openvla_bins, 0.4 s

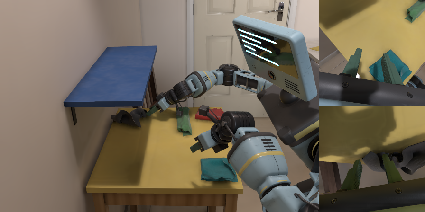R -44 26 1531, -72 47 50, -32 41 -85, 42. L 132 131 1015, -38 40 84, 82 -28 50, 40. Base. Camera 715, -5 -90 -44

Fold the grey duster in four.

123 131 132 128 128 128 97 128 128 128 128 128 128 93 128 128 128
